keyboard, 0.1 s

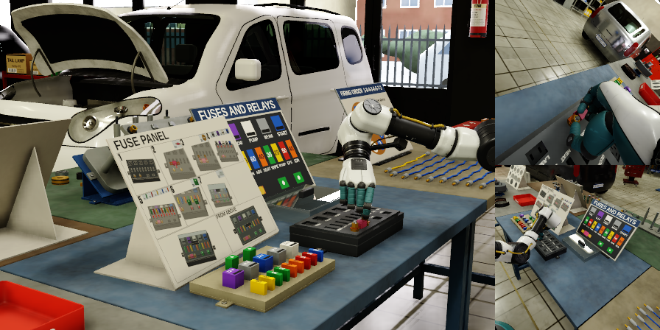R 258 399 1436, -1 99 -15, -9 -15 -99, 7, tips 18 31 107, 18 63 108, 6 43 74, -10 40 66, -21 39 59. Base. Camera 457, 0 19 98, 100 -1 0

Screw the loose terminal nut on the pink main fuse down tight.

> f2 s1 q6 x1
